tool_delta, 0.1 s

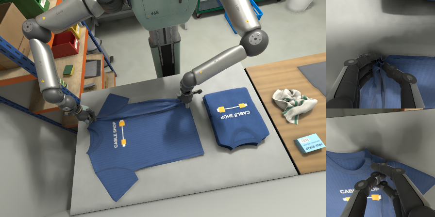R -538 836 336, 0 100 0, -17 0 99, 0, tips 0 6 142, 23 -12 140, 0 16 152, -23 -13 139. L 57 891 447, -1 100 0, 16 1 -99, 9, tips 0 10 142, 23 -12 145, 0 -16 145, -23 -14 145. Base. Camera 1709, -9 90 42, 99 10 0

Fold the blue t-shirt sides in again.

R500500500500500500500t500515488i500500500m500470487r500500501 L501501503499500500491t500497499i500501500m500506499r500504500 B500500500
